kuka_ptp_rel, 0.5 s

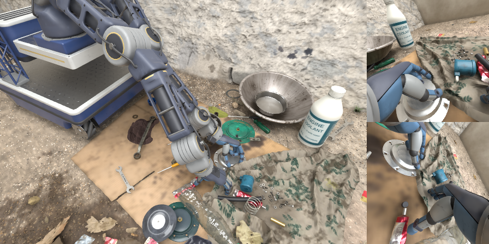R joints 7 104 -23 35 -106 -34 96, 830 -233 23, -15 -6 -99, 89 42 -16, 81, tips 13 -11 103, 18 89 104, 4 91 104, -10 90 102. L joints -37 118 -55 27 -15 12 148, 868 -105 22, 43 -41 -81, -70 -72 0, 22, tips 17 -15 104, 14 -63 105, 5 -37 60, -8 -34 54. Torso joints 14. Camera 943 -597 657, -37 63 -68, 87 49 -2

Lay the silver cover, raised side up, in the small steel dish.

R: PTP_REL {A1 -0.11, A2 -0.24, A3 0.22, A4 0.56, A5 0.17, A6 0.18, A7 -0.42}
R: SET_middle({middle_x 0.5, middle_y -1.7, middle_z 0.9})
L: PTP_REL {A1 -3.46, A2 -0.39, A3 -2.16, A4 7.73, A5 0.90, A6 -5.01, A7 3.11}
L: GRIP(0.0)
L: SET_thumb({thumb_x -1.6, thumb_y 12.0, thumb_z 4.5})
L: SET_index({index_x -2.0, index_y -11.6, index_z 5.0})
L: SET_middle({middle_x 0.0, middle_y -0.1, middle_z -4.1})
L: SET_ring({ring_x 0.0, ring_y -0.1, ring_z -2.6})
